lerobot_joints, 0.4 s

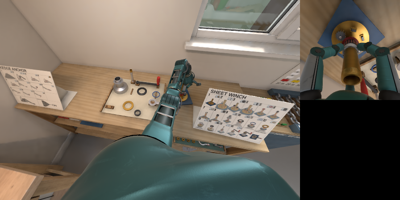R joints 41 56 50 -32 -82 -128, 497 -438 100, -2 0 -100, 9 100 0, 38, tips 0 -26 153, 24 14 153, -25 14 152. Torso joints 621. Base. Camera 97 -24 704, 53 -19 -83, -33 -94 0
{"j1.pos": 40.7, "j2.pos": 55.9, "j3.pos": 50.1, "j4.pos": -32.5, "j5.pos": -82.0, "j6.pos": -128.2, "grip.pos": 26, "thumb_x.pos": 0.0, "thumb_y.pos": -25.5, "thumb_z.pos": 152.7, "index_x.pos": 24.2, "index_y.pos": 14.0, "index_z.pos": 152.6, "middle_x.pos": -24.8, "middle_y.pos": 14.3, "middle_z.pos": 152.3, "t1.pos": 620.9, "forward.pos": 0.0, "left.pos": 0.0, "turn_left.pos": 0.0}

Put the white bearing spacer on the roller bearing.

{"j1.pos": 40.7, "j2.pos": 55.9, "j3.pos": 50.1, "j4.pos": -32.5, "j5.pos": -82.0, "j6.pos": -128.2, "grip.pos": 35, "thumb_x.pos": 0.0, "thumb_y.pos": -34.2, "thumb_z.pos": 152.7, "index_x.pos": 29.6, "index_y.pos": 17.0, "index_z.pos": 152.5, "middle_x.pos": -30.3, "middle_y.pos": 17.4, "middle_z.pos": 152.3, "t1.pos": 620.9, "forward.pos": 0.0, "left.pos": 0.0, "turn_left.pos": 0.0}
